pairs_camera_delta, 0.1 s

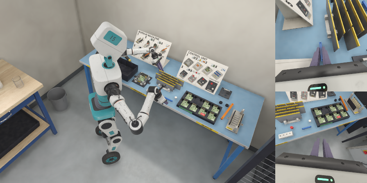R 231 86 1688, 47 36 81, 48 66 -58, 15. L 261 -218 2203, 45 79 41, -55 61 -57, 11. Base. Camera 1505, 4 -67 -74

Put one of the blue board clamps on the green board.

R: position x=+0 y=+0 z=+0 | L: position x=-18 y=-21 z=-17 rotation rx=+0.0 ry=+0.0 rz=+0.1 grip=-11 | base forward=+0 left=+0 turn_left=+0.0
